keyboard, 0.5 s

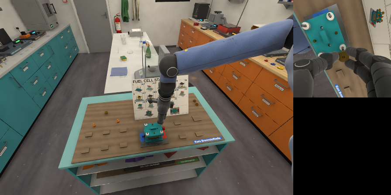R 87 599 467, -2 100 5, 26 -4 96, 13, tips 0 -18 176, 15 17 178, -15 17 178. Base. Head -4 42. Camera 760, 0 67 74, 100 0 0

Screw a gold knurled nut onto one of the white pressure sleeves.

> a9 f4 w2 x13 middle 0 -1 -1
